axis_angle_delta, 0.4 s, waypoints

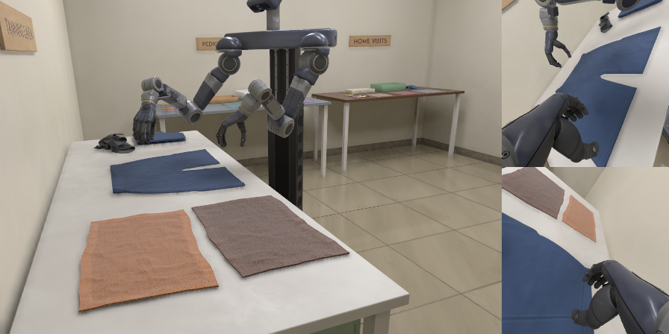R 542 -338 965, 3 -6 -100, 91 41 0, 55, tips 15 12 124, 21 82 125, 4 82 125, -12 82 122, -27 85 109. L 448 3 955, 0 0 -100, -26 97 0, 55, tips 15 -12 124, 21 -82 126, 4 -82 125, -12 -82 122, -27 -85 109. Base. Camera 1753 747 1301, -85 -44 -28, -45 89 -3

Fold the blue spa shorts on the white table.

right position: 7.9 1.7 -0.4; rotation: -0.15 -0.14 0.98 8.8; gripper: 5.5; thumb: 0.0 0.0 0.0; index: 0.0 0.0 0.1; middle: 0.0 0.0 0.0; ring: 0.0 0.0 0.0
left position: 3.1 1.6 0.2; rotation: 0.00 0.00 -1.00 26.3; gripper: 5.5; thumb: 0.0 0.1 0.0; index: 0.0 -0.1 0.0; middle: 0.0 0.0 0.0; ring: 0.0 0.0 0.0; little: 0.0 0.0 0.0
base: 0.0 0.0 0.0
